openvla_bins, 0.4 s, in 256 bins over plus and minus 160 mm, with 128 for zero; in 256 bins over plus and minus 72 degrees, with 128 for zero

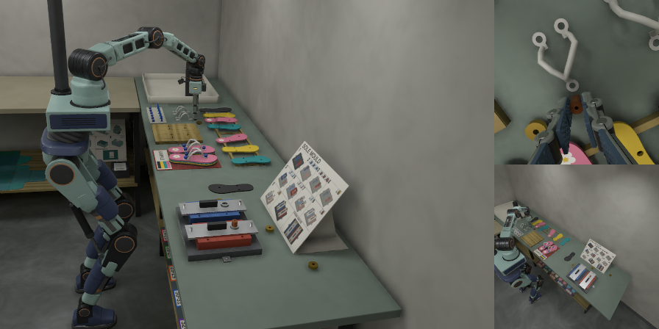R -267 -260 2439, -6 91 41, -2 -41 91, 16. Base. Camera 1559, 8 -91 -41

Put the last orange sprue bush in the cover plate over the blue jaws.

131 98 114 128 128 128 15 128 128 128
